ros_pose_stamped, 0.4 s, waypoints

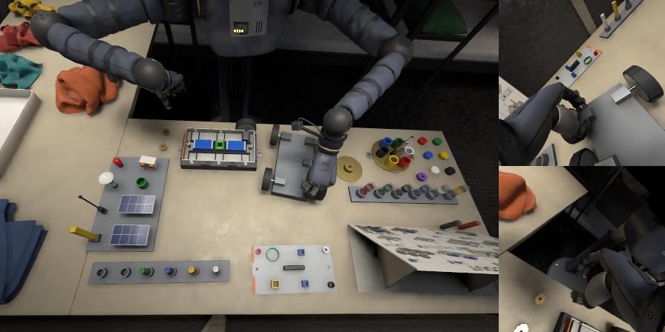R 271 -291 133, 0 0 -100, -98 19 0, 43, tips 15 18 124, 24 76 125, 7 76 125, -10 40 66, -21 39 59. L 625 102 66, 0 0 -100, -92 39 0, 18, tips 15 -29 124, 24 -62 125, 7 -62 125, -10 -40 59, -21 -40 54. Base. Camera 864 -182 744, -44 15 -89, 20 98 6
right_pose: {position: {x: 0.2709, y: -0.2906, z: 0.1334}, orientation: {x: -0.636, y: 0.772, z: 0.001, w: 0.000}}
right_gripper: {position: 0.0431}
right_thumb: {thumb_x: 0.0148, thumb_y: 0.0179, thumb_z: 0.1240}
right_index: {index_x: 0.0239, index_y: 0.0757, index_z: 0.1250}
right_middle: {middle_x: 0.0068, middle_y: 0.0762, middle_z: 0.1254}
right_ring: {ring_x: -0.0098, ring_y: 0.0404, ring_z: 0.0660}
right_little: {little_x: -0.0215, little_y: 0.0389, little_z: 0.0594}
left_pose: {position: {x: 0.6249, y: 0.1022, z: 0.0656}, orientation: {x: -0.552, y: 0.834, z: 0.000, w: 0.002}}
left_gripper: {position: 0.0177}
left_thumb: {thumb_x: 0.0152, thumb_y: -0.0293, thumb_z: 0.1240}
left_index: {index_x: 0.0236, index_y: -0.0619, index_z: 0.1252}
left_middle: {middle_x: 0.0066, middle_y: -0.0621, middle_z: 0.1254}
left_ring: {ring_x: -0.0096, ring_y: -0.0405, ring_z: 0.0593}
left_little: {little_x: -0.0212, little_y: -0.0399, little_z: 0.0539}
base: {forward: 0.0000, left: 0.0000, turn_left: 0.000}

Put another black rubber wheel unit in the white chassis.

right_pose: {position: {x: 0.2708, y: -0.2907, z: 0.1336}, orientation: {x: -0.633, y: 0.774, z: -0.001, w: -0.004}}
right_gripper: {position: 0.0424}
right_thumb: {thumb_x: 0.0150, thumb_y: 0.0182, thumb_z: 0.1240}
right_middle: {middle_x: 0.0068, middle_y: 0.0757, middle_z: 0.1255}
right_little: {little_x: -0.0213, little_y: 0.0389, little_z: 0.0595}
left_pose: {position: {x: 0.6243, y: 0.1015, z: 0.0684}, orientation: {x: -0.551, y: 0.834, z: 0.000, w: 0.003}}
left_gripper: {position: 0.0030}
left_thumb: {thumb_x: 0.0160, thumb_y: -0.0396, thumb_z: 0.1215}
left_index: {index_x: 0.0227, index_y: -0.0571, index_z: 0.1238}
left_middle: {middle_x: 0.0063, middle_y: -0.0563, middle_z: 0.1231}
left_ring: {ring_x: -0.0096, ring_y: -0.0415, ring_z: 0.0563}
left_little: {little_x: -0.0212, little_y: -0.0409, little_z: 0.0519}
base: {forward: 0.0000, left: 0.0000, turn_left: 0.001}
